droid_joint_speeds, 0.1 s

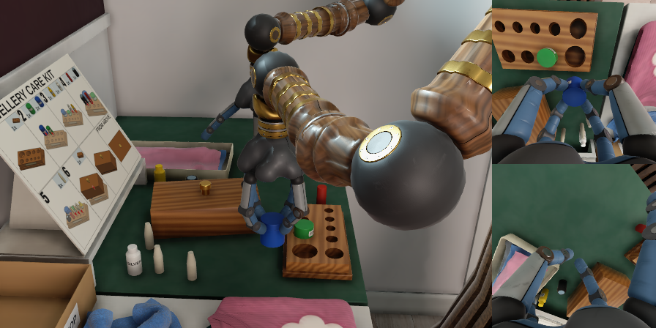R joints 74 52 -109 116 48 -92 -33, 516 -277 100, 0 0 -100, 15 99 0, 10, tips 0 -15 179, 146 0 157, 0 15 179, -146 0 157. L joints 46 54 -109 116 49 -91 31, 488 71 104, 0 0 -100, -71 70 -1, 40, tips 0 30 179, 29 0 179, -1 -29 179, -31 0 178. Torso joints 504. Base. Camera 491 952 652, 5 -90 -44, -100 -5 -1

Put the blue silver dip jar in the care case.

[0.00, 0.00, 0.00, -0.01, 0.00, 0.00, 0.00, 0.95, 0.000, 0.000, 0.000, 0.000, 0.000, 0.000, 0.000, 0.000, 0.000, 0.000, 0.000, 0.000, 0.12, -0.02, -0.17, 0.19, -0.09, -0.03, 0.12, 0.87, 0.000, 0.000, 0.000, 0.000, 0.000, 0.000, 0.000, 0.000, 0.000, 0.000, 0.000, 0.000, 0.003, 0.000, 0.000, 0.00]
